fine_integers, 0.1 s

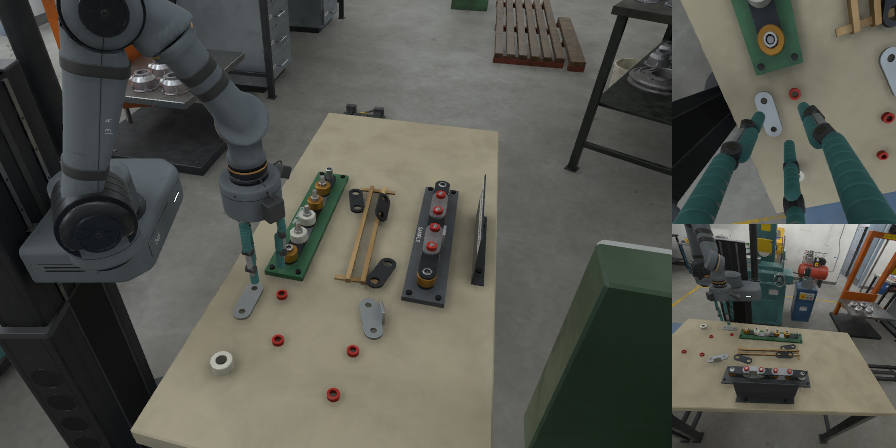R 343 -31 948, 1 1 -100, 98 22 1, 53. Base. Camera 489 -710 1581, -1 78 -62, 100 0 -1
34274,-3109,94784,19671,24487,148,5270,0,0,0

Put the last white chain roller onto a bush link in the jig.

32100,-8919,94784,19688,24481,26,5272,-4,14,1
